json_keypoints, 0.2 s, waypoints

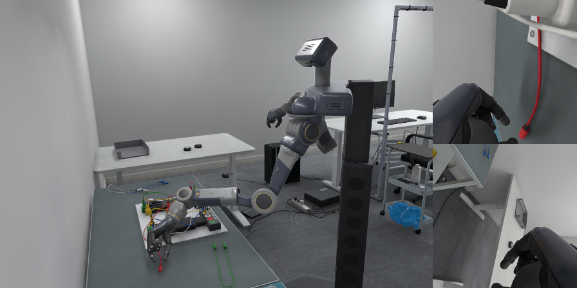R 321 -445 1073, 20 -61 -77, 95 31 0, 11, tips 15 28 124, 15 65 125, 6 44 74, -10 40 66, -21 39 60. L 521 565 798, -37 63 -68, -85 -52 -1, 9, tips 15 -30 124, 15 -64 125, 6 -44 74, -10 -40 66, -21 -39 60. Base. Camera -33 1383 1451, 36 -90 -25, -93 -36 -4
{"right": {"points": [297.1, -372.5, 1164.7, 306.3, -450.4, 1072.6, 336.2, -440.6, 1072.7], "thumb": [15.1, 28.0, 124.3], "index": [15.0, 65.3, 125.4], "middle": [6.4, 43.6, 74.3], "ring": [-9.8, 40.4, 65.8], "little": [-21.5, 38.9, 59.6]}, "left": {"points": [566.5, 489.3, 880.0, 509.1, 557.2, 798.1, 533.9, 572.4, 798.5], "thumb": [14.9, -29.8, 124.2], "index": [15.2, -64.3, 125.2], "middle": [6.5, -43.6, 74.0], "ring": [-9.8, -40.1, 66.3], "little": [-20.9, -39.4, 59.5]}, "base": [0.0, 0.0, 0.000]}

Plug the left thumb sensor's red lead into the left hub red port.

{"right": {"points": [296.8, -372.2, 1164.9, 306.0, -450.2, 1072.8, 336.1, -440.2, 1072.9], "thumb": [15.1, 28.0, 124.5], "index": [14.9, 65.0, 125.4], "middle": [6.3, 43.5, 74.0], "ring": [-9.8, 40.6, 65.7], "little": [-21.3, 39.0, 59.4]}, "left": {"points": [559.9, 492.1, 865.6, 509.5, 564.5, 783.6, 528.4, 575.1, 784.1], "thumb": [15.4, -37.1, 122.1], "index": [16.3, -57.3, 123.1], "middle": [6.0, -43.6, 72.9], "ring": [-9.8, -40.1, 65.3], "little": [-21.5, -39.5, 59.1]}, "base": [0.1, -0.1, 0.000]}
